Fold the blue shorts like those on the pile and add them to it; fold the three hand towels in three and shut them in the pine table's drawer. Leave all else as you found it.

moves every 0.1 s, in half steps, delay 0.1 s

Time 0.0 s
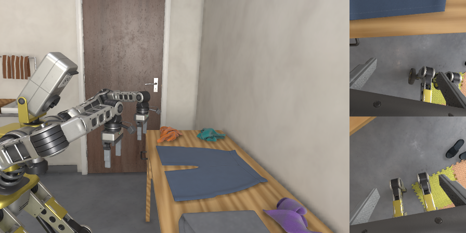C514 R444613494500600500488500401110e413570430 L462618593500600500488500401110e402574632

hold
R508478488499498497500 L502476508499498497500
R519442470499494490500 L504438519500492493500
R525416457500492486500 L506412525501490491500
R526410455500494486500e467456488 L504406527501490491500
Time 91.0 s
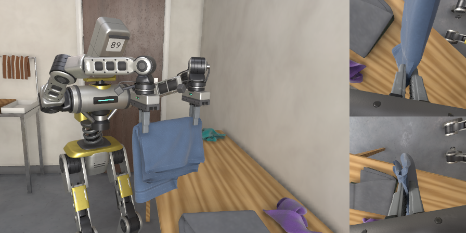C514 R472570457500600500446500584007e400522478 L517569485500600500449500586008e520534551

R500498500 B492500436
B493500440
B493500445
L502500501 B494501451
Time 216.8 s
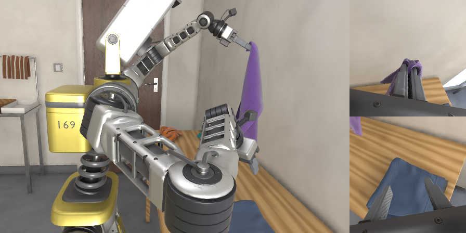C514 R554579420546574549573500431060e510548324 L578496521587547485483500401004e476509558

hold
hold
hold
hold
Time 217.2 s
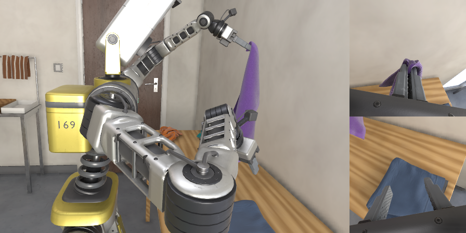C514 R554579420546574549573500431060e510548324 L578496521587547485483500401004e476509558

hold
hold
hold
hold
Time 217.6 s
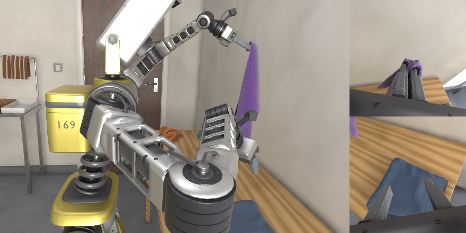C514 R554579420546574549573500431060e510548324 L578496521587547485483500401004e476509558

hold
hold
hold
hold
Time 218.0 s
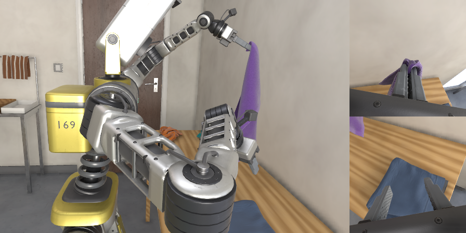C514 R554579420546574549573500431060e510548324 L578496521587547485483500401004e476509558

hold
hold
hold
hold
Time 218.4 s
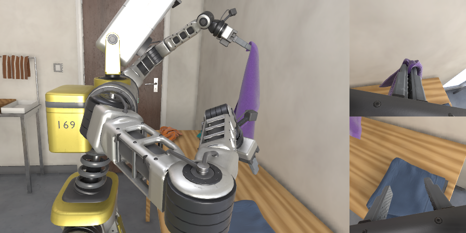C514 R554579420546574549573500431060e510548324 L578496521587547485483500401004e476509558

hold
hold
hold
hold
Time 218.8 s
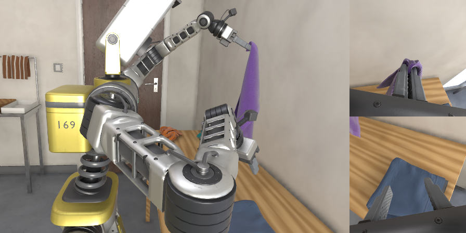C514 R554579420546574549573500431060e510548324 L578496521587547485483500401004e476509558

hold
R500502500
hold
R500502500
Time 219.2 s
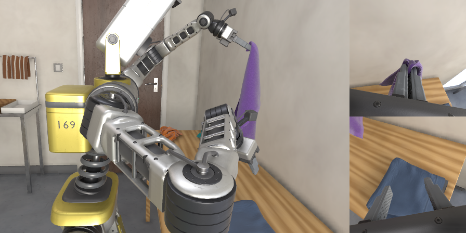C514 R554580420546574549573500431060e510548324 L578496521587547485483500401004e476509558

R500502500
R500504500e500506500 Le501504498
R500506500
R500504500
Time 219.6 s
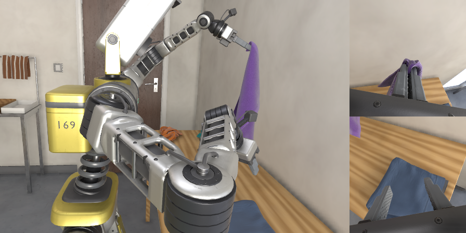C514 R554581420546574549573500431060e510549324 L578497521587547485483500401004e476510557

R500504500e500504500 Le501502498
R500506500e500510500
R500506500
R500506500e500504500 Le502504497
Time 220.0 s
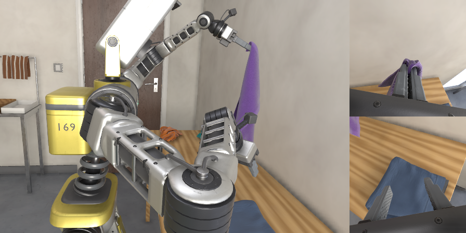C514 R554582420546574549573500431060e510551324 L578497521587547485483500401004e477510557

R500506500e499504497
R500506500e499508497
R500508500e500508500
R500510500e500510500
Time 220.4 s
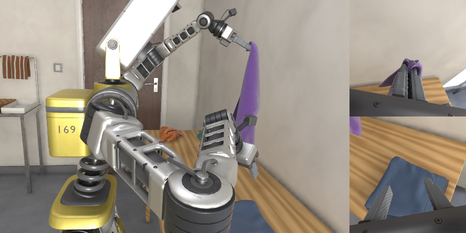C514 R554583420546574549573500431060e510552324 L578497521587547485483500401004e477511556

R500510500e500510500
R500508500e499508497
R500508500e500508500
R500510500e500510500 Le502504497
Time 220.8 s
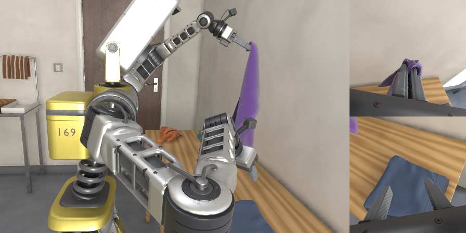C514 R554585420546574549573500432060e510554324 L578497521587547485483500401004e477512556

R500510500e500510500
R500510500e500510500 L500500500e503506495
R500510500e500510500 Le503506495
R500510500e500512500
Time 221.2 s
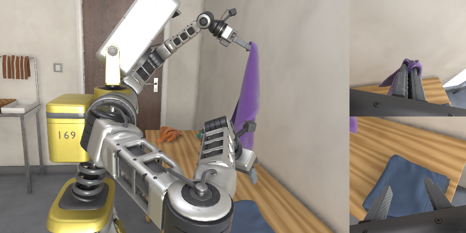C514 R554587420546574549573500432060e511556324 L578496521587547485483500401004e478513555

R500510500e500510500
R500512500e500510500
R500512500e500512500
R500510500e500512500
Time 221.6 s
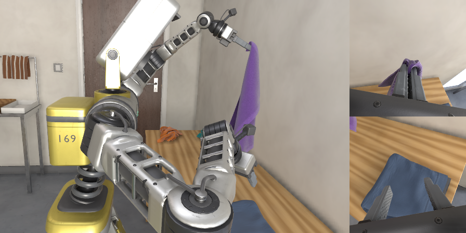C514 R554590420546574549573500432060e510559324 L578496521587547485483500401004e478514554

R498510499e501510503
R498510499e498510499
R500510500e500510500 Le503506495
R500510500e500510500
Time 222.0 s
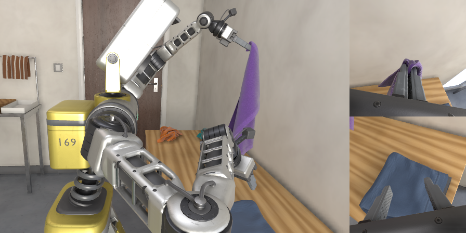C514 R554592420546574549573500431060e510561324 L578496521587547485483500401004e479515553

R500512500e500512500
R500510500e500510500
R500510500e500510500
R500510500e500510500
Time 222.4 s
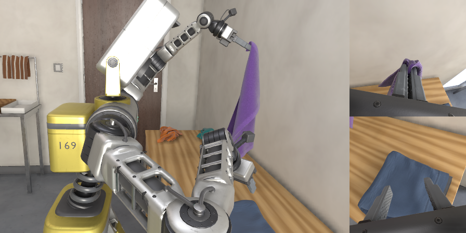C514 R554594420546574549573500431060e510563324 L578496521587547485483500401004e479516552

R500510500e500510500
R500510500e500510500
R500510500e500510500
R500510500e500510500
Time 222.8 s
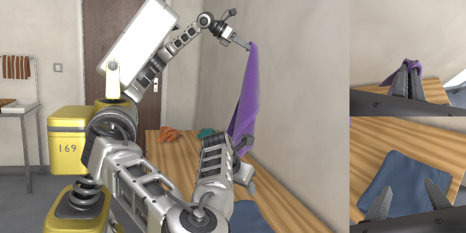C514 R554596420546574549573500431060e510565324 L578496521587547485483500401004e480518551

R500508500e500510500
R500508500
R500508500e500506500 Le502504497
R500508500e499506497
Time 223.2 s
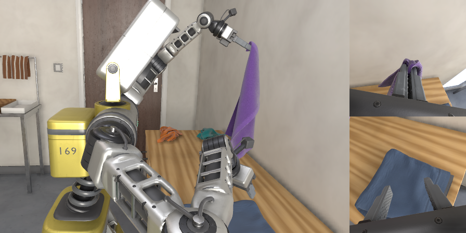C514 R554598420546574549573500432060e510567324 L578496521587547485483500401004e480518551

R500506500e499508497
R500506500
R499506502
R500506500e500506500 Le502504497
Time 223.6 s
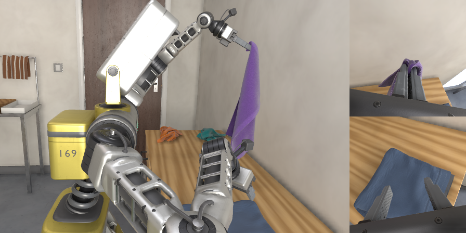C514 R554600420546574549573500431060e510568324 L578496521587547485483500401004e481519550

R500506500
R500504500
R500502500
R500504500e500506500 Le501504498
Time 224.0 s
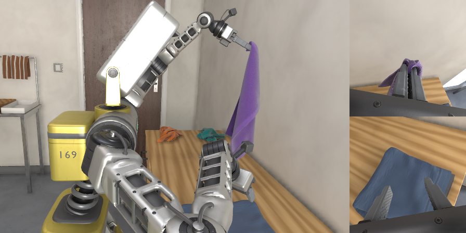C514 R554600420546574549573500431060e510569324 L578496521587547485483500401004e481519549

R500504500
hold
hold
hold
